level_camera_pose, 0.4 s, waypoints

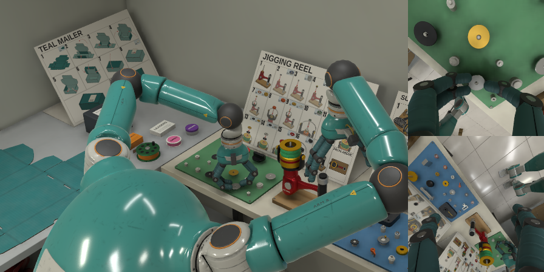R 246 899 1307, 0 100 1, -97 0 -24, 126, tips 0 -75 146, 12 74 147, -12 74 147. L 2 1145 1600, 1 100 0, 100 -1 3, 19, tips 0 21 130, 12 -15 131, -12 -16 131. Base. Camera 1153, -4 52 85, 100 8 0
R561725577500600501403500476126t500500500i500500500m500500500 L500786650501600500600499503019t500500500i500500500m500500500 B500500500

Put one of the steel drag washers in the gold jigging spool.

R562725577 L501786650501600500600499503004t500497498i500504498m500502499
